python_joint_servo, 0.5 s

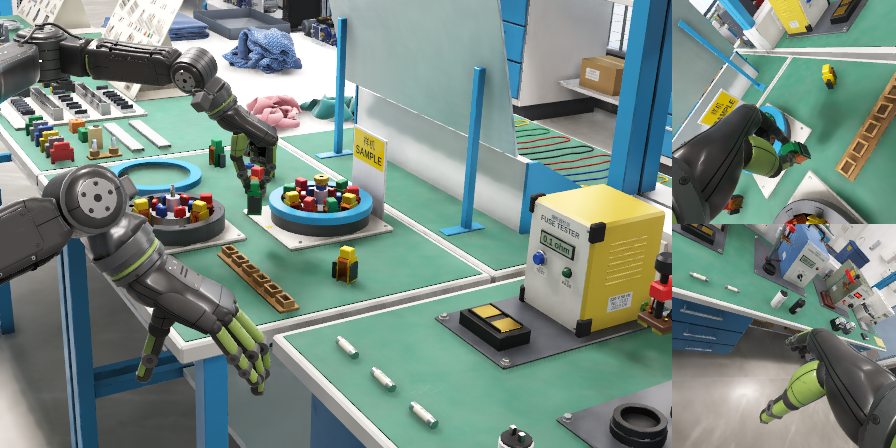R joints 93 97 -78 128 -105 74 -138, 382 -400 192, 1 1 -100, 99 -16 0, 96, tips 15 -12 123, 21 106 124, 4 106 125, -13 107 122, -28 104 102. L joints 92 72 -91 103 73 -56 28, 523 355 126, 1 1 -100, -99 14 0, 4, tips 15 -33 124, 16 -59 125, 7 -45 63, -10 -42 56, -22 -41 51. Torso joints 381. Base. Camera 335 -1310 733, 18 91 -38, 98 -18 3
right.servo_j([1.629, 1.687, -1.362, 2.236, -1.836, 1.287, -2.401])
right.gripper.move(0.096)
right.move_thumb(0.015, -0.012, 0.123)
right.move_index(0.021, 0.106, 0.124)
right.move_middle(0.004, 0.106, 0.125)
right.move_ring(-0.013, 0.107, 0.122)
right.move_little(-0.028, 0.104, 0.102)
left.servo_j([1.598, 1.254, -1.595, 1.792, 1.281, -0.983, 0.487])
left.gripper.move(0.004)
left.move_thumb(0.015, -0.033, 0.124)
left.move_index(0.016, -0.059, 0.125)
left.move_middle(0.007, -0.045, 0.063)
left.move_ring(-0.010, -0.042, 0.056)
left.move_little(-0.022, -0.041, 0.051)
torso.move(0.381)
base.move(0.000, 0.000, 0.000)

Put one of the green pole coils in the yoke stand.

right.servo_j([1.630, 1.687, -1.362, 2.236, -1.836, 1.289, -2.401])
left.servo_j([1.587, 1.483, -1.486, 1.584, 1.947, -1.130, -0.658])
left.gripper.move(0.000)
left.move_thumb(0.016, -0.045, 0.121)
left.move_index(0.018, -0.049, 0.122)
left.move_little(-0.021, -0.041, 0.051)
